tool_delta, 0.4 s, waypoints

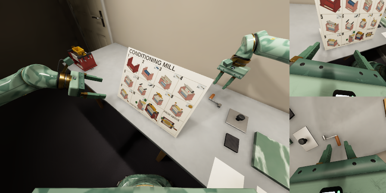R 420 369 398, -11 99 -11, -59 2 80, 40. L -209 327 332, 76 56 33, 39 1 -92, 110. Base. Head 0 50. Camera 485, 0 77 64, 100 0 0

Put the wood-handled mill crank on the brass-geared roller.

R482496601501498487500 L500500500 B500500500 E500500
